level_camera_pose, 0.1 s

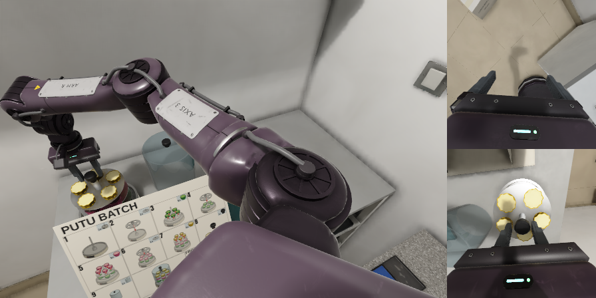R -408 535 425, 0 100 1, -92 0 -40, 42. L -564 667 -123, -10 99 4, 40 0 92, 110. Base. Head -66 45. Camera 751, 0 70 71, 100 0 0
R398634356500600501408500460042 L359667219490599504540500592110 B500500500 E500500

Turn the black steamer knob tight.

R398634356500600501434500424042
